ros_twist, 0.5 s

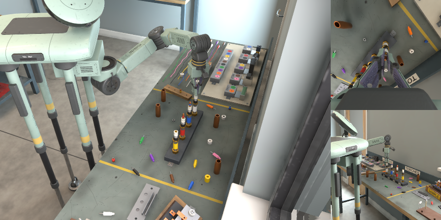R 662 -110 1025, 0 0 -100, 97 26 0, 6. Base. Camera 444 -1230 1854, 5 76 -64, 100 -6 0

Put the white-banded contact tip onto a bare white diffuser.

twist: {linear: {x: -0.001, y: -0.002, z: 0.000}, angular: {x: -0.01, y: -0.01, z: -2.21}}
gripper: {position: 0.004}
cmd_vel: {linear: {x: 0.000, y: 0.000}, angular: {z: 0.000}}
